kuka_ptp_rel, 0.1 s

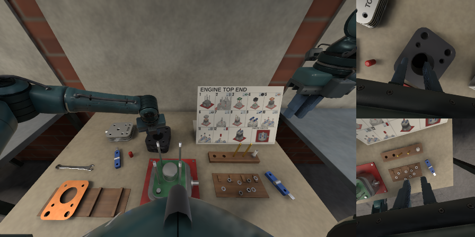R joints 132 70 -109 112 -69 103 -137, 377 -332 316, 1 0 -100, -1 -100 0, 23. L joints 96 29 -111 102 73 -73 -87, 498 118 100, 30 10 -95, 26 -96 -1, 32. Torso joints 352. Base. Head 0 41. Camera 113 0 527, 75 0 -66, 0 -100 0

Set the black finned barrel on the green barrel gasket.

L: PTP_REL {A1 -0.68, A2 -1.35, A3 1.20, A4 -3.38, A5 2.72, A6 -2.40, A7 5.13}
L: GRIP(41.2)
